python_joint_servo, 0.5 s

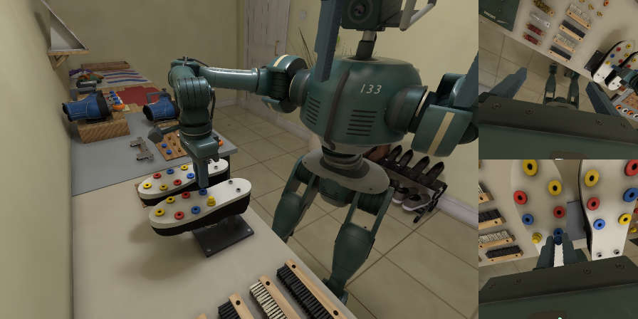R joints 99 43 -91 103 -82 94 76, 451 -172 193, 0 1 -100, -26 -96 0, 15. L joints 148 15 -130 59 -34 105 -148, 470 152 481, 0 0 -100, 0 -100 0, 110. Torso joints 368. Base. Camera 728 203 527, -63 -58 -52, -68 74 1
right.servo_j([1.720, 0.745, -1.580, 1.802, -1.436, 1.633, 1.329])
right.gripper.move(0.015)
left.servo_j([2.582, 0.254, -2.270, 1.034, -0.599, 1.839, -2.587])
left.gripper.move(0.110)
torso.move(0.368)
base.move(0.000, 0.000, 0.000)

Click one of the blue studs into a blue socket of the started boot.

right.servo_j([1.690, 0.750, -1.639, 1.815, -1.475, 1.562, 1.328])
right.gripper.move(0.000)
left.servo_j([2.576, 0.249, -2.270, 1.022, -0.599, 1.843, -2.590])
